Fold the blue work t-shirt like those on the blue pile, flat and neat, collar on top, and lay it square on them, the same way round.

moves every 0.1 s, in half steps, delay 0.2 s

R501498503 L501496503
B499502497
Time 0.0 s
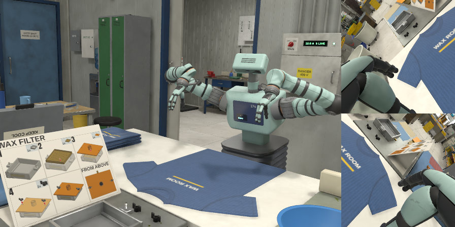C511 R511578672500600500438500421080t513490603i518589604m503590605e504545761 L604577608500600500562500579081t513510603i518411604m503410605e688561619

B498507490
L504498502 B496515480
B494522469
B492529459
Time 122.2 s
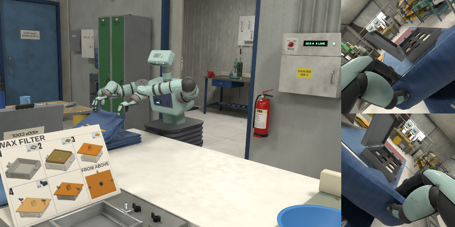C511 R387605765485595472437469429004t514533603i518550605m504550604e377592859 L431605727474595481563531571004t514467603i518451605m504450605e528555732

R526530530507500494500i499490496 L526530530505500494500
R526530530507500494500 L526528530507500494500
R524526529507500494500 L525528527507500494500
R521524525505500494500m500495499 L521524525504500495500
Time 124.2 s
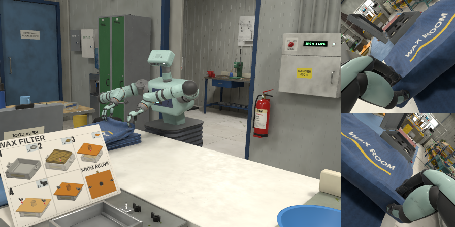C511 R400622779494598482435483426004t514532603i517550604m504549604e377599866 L444621741484598491565517574004t514467603i518451605m504450605e530559731

R510504511503500497500 L510504511503500497500
R512504512503500497500 L512506512503500497500
R513506515504500495500 L513508515504500495500
R515508516504500495500 L515508516504500495500
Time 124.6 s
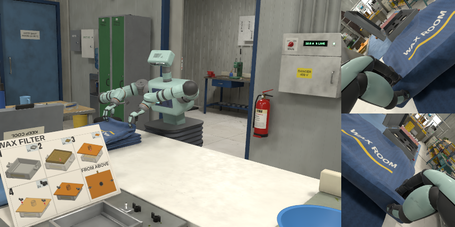C511 R402623781496599485435486426004t514532603i517550604m504549604e377599866 L445623743485599494565514574004t514467603i518451605m504450605e531560731

R513510515504500495500 L513508515504502495500
R514510513506500496500 L514510513504500495500
R514510513 L514512513503500497500
R512512512503500497500 L511512514503500497500
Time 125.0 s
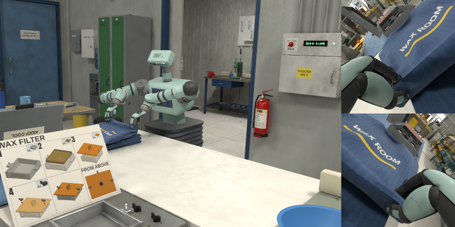C511 R404625784499599488434490425004t514532603i517550604m504549604e377599866 L448625745488599497566510575004t514467603i518451605m504450605e532560730

R509512513 L511510514503500497500
R509510513503500497500 L510510511
R508508510 L508510510503500499500
R507506508501500498500 L507508510
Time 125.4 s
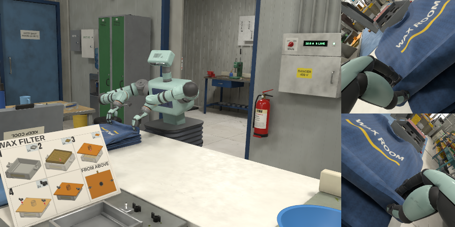C511 R407629787501600491434493425004t514532603i517549604m504549604e377600867 L451629748490600500566507575004t514468604i518451605m504450605e532561730

R506504505 L506504507501500498500
R505504504 L505502504501500498500
L503502503
R503498503 Lt501483493
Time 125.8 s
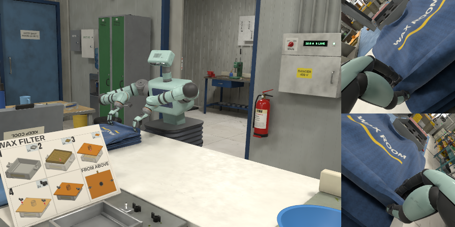C511 R408630788502600491434495425004t514532603i517549604m504549604e377601868 L452631749491600501566505575005t514468604i518452605m504450605e531562730

hold
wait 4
R503498503503500499500 L505498504
R504496506t500511496i500494498m500498499 L506498505501500498500t500488496i499508497m500504499
R506496507t499500499i500501500m500503500 L506496507t499500499i500499499m500498500
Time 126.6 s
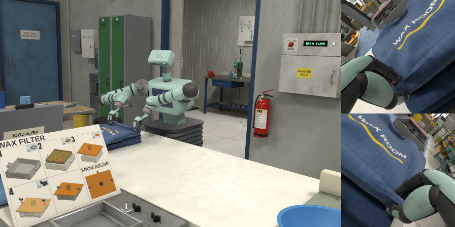C511 R408631788502600492434495425005t514532604i517549604m504549604e378602868 L452631750491600501566505575005t514468604i518452605m504450605e531563730

R506496505501500498500t499494501i500504501m499504501 L506496507503500499500t499504500i500497500
R506496505t499488501i500509501m499509501 L506496507503500499500t499511500i500491500m500492500
R506494507501500498500t499492501i500505501m500505501 Lt499506501i500495501m500497501
R506494507503500499500t500490500i500508500m500509500 L505496504501500498500t500509500i500491500m499492500
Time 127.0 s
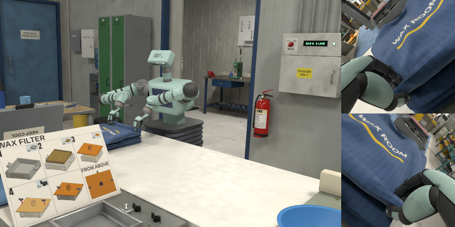C511 R409630789503600493434496425016t513526604i518554605m503554605e377601868 L453631751492600502566504575015t513474604i518447605m504446605e532562730

R505496504503500499500t500498500i500501500m500502500 L506494507t500503500i500497500m500497500
R505496504t500495500i500506500m500505500 L504494506501500498500t500507500i500493500m500493500
R506494507501500498500t500499500i500502500m500501500 L504496506503500499500t500502500i500499500m500498500
R506494507t500493500i500507500m500506500 L504496506503500499500t500506500i500494500m500494500
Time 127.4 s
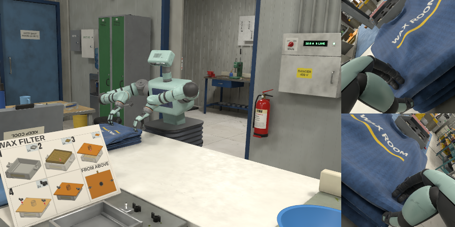C511 R410630790504600494434498425028t513519605i518559605m503560605e377600868 L454630752493600503566502575027t512480604i518441605m503441605e532562730

R506494505501500498500t500498500i500501500m500501500 L506496507t500502500i500498500m500498500
R505496504503500499500t500494500i500506500m500506500 L506494507501500498500t500507500i500493500m500493500
R505494504t500494500i500506500m500506500 L505494504t500507500i500493500m500493500
R504490506i500506500m500506500 L503490503
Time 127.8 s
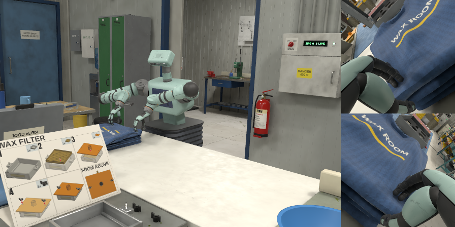C511 R411630791505600495434499425037t512514605i518564605m503564606e377600868 L455630753494600504566501575037t512485605i518436605m503436605e532561730

R504482506 L505484504
R504474506 L507476503
R501466507 L507468503
R500458509502500501500 L509458504499500497500
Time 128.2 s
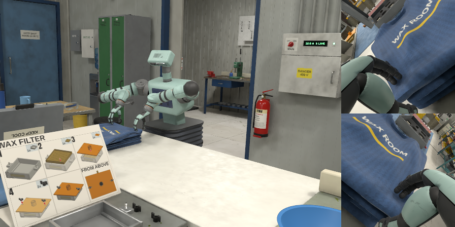C511 R411627792505600496434500425049t512509605i518570605m503570606e376598867 L455628753495600504566500575050t512491605i518429605m503429605e533560730

R501452512 L512454503
R500450513502500501500 L511452501
R499450513t500498500i500502500m500502500 L512452499498500499500t501502500i500498500m500498500
R494452513502500501500t500497500 L512452497t501503500
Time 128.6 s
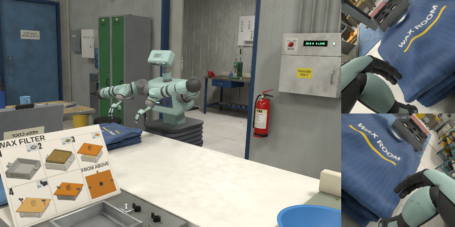C511 R411618794504600496434500425049t512509605i518570605m503570606e375590867 L457619754496600504566500575050t512492605i518429605m503429605e536555732

R493452515 L511452494499500497500t500502500
R492452516501500503500t500496500i500504500m500504500 L512452492t500504500i500497500m500497500
R491452516i500503500m500503500 L514452493498500499500t500503500
R490454517502500501500t501495500i500505500m500505500 L516454494498500499500t500505500i500495500m500495500
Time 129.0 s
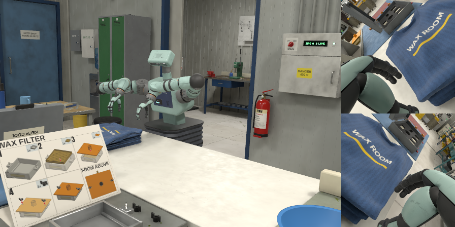C511 R410608797504600497434500425053t512506605i518572605m503572605e374581869 L460609752497600503566500575054t513494605i518427605m503427605e541550733

R487454518504500502500i500503500m500503500 L517454492499500497500t500502500i500498500m500497500
R485454519t500495500i500504500m500505500e498478519 L518454490499500497500t500505500i500496500m500495500
R483454518i500503500m500503500 L518454489498500499500t500503500m500497500
R482456520501500503500t500496500i500505500m500505500 L519454487498500499500t500505500i500495500m500495500
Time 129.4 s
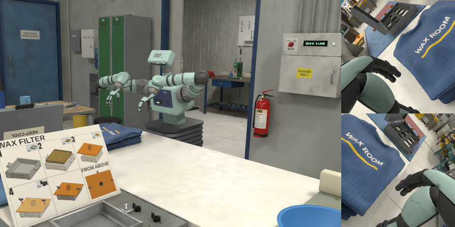C511 R407598800502600499434501425063t513501605i518577605m503577606e373572873 L463599750498600502566500575063t513498605i518423605m503423605e547546736

R481454522t500497500 L521454488t500503500m500497500
R480456524t500496500i500504500m500504500 L523456489499500497500t500505500i500495500m500495500
R478458523502500501500t500497500i500503500m500503500 L521458488t500503500i500497500m500497500
R480464519t500496499i500504499m500504499 L519462487498500499500t500504499i500496499m500496500
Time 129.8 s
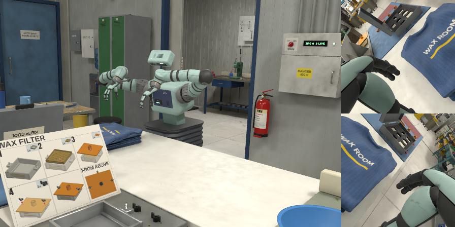C511 R402589805501600499434500425074t513496605i518583605m503582606e373567878 L467589747499600502566500575073t513504605i518418605m503418605e554544738

R482470516 L518470489m500497500
R485478513501500503500t500496499i500503499m500505500 L512476492498500499500t500504499i500496499m500495500
R491484509 L509482495
R497490505
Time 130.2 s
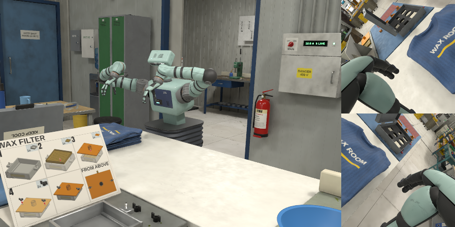C511 R397582809500600500434501425080t512492604i518587605m503587605e374562885 L471582744499600500566500575081t512508604i518412604m503412605e560542741

hold
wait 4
R500498500
L502496501
hold
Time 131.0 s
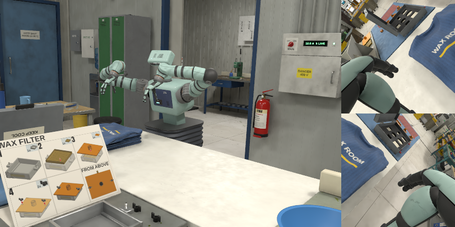C511 R397581809500600500434500425080t512490603i518589604m503590605e374562886 L472581744500600500566500575081t512511603i518411604m503410605e560542741

hold
B499500500
B491500500
R503496503 B476500500
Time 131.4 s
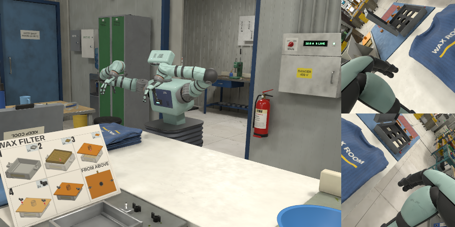C511 R397581809500600501434500425080t512490603i518589604m503590605e374562886 L472581744500600500566500575081t512511603i518411604m503410605e560542741

B462500499
B452500499
B449500499
B454500499
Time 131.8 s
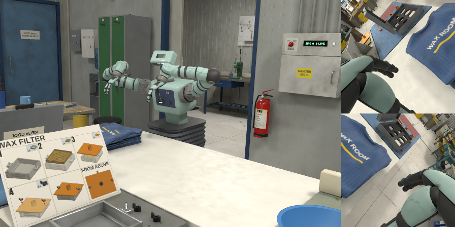C511 R407581821500600501434500425080t512490603i518589604m503590605e384561898 L482581755500600500566500575081t512511603i518411604m503410605e571542753

B465500499
B480500500
hold
hold
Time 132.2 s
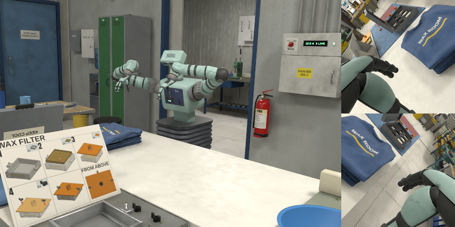C511 R418580834500600500434500425080t512490603i518589604m503590605e394562909 L493580768499600500567501575081t512511603i518411604m503410605e580542764

hold
hold
hold
hold
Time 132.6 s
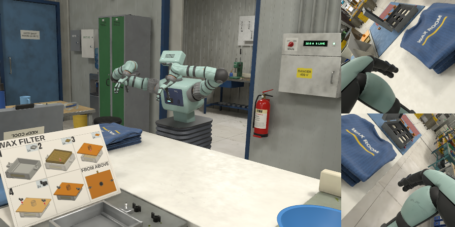C511 R416581831500600501434501425080t512490603i518589604m503590605e394562909 L491582766500600501567500575081t512511603i518411604m503410605e580542764

hold
hold
hold
L500498504502500501500
